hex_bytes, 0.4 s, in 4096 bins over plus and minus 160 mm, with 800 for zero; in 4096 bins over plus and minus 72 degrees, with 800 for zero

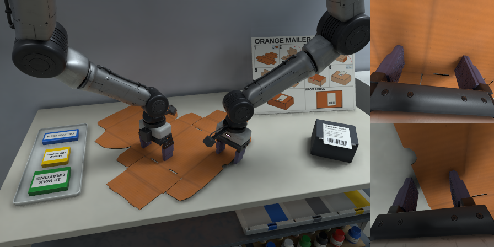R 137 569 707, -5 100 5, -75 -7 66, 56. L -96 573 736, 0 100 0, 75 0 -66, 90. Base. Camera 587, 0 54 84, 100 1 0

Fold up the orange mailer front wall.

7DC8C17698008008006778008008008008008000AE800800800
